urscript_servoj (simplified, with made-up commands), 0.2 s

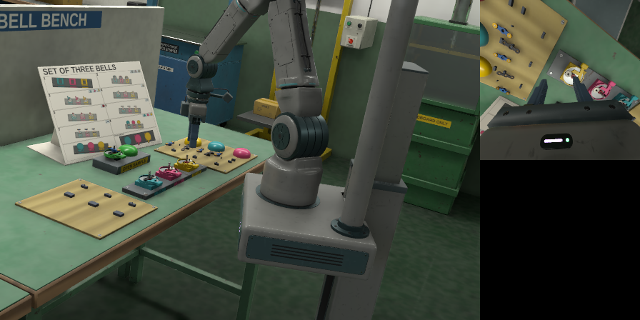R joints 55 20 11 126 -6 35 -50, 338 -277 83, 0 0 -100, -19 98 0, 51. Torso joints 483. Base. Camera 225 1330 595, -2 -95 -32, -99 -3 15
servoj([0.9593, 0.3454, 0.1984, 2.1963, -0.1102, 0.6081, -0.8771])
rq_move(136)
set_torso([0.483])
set_base([0.000, 0.000, 0.0000])

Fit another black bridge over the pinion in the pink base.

servoj([1.0068, 0.3973, 0.1152, 2.1056, -0.0773, 0.6479, -0.7893])
set_base([0.000, 0.000, -0.0001])
